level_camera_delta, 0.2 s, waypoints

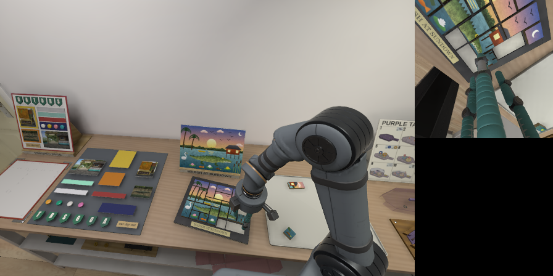R 139 715 323, 0 100 0, 6 0 100, 50. Base. Camera 777, 0 67 74, 100 0 0

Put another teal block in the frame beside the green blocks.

R566500490499514499500 B500500500
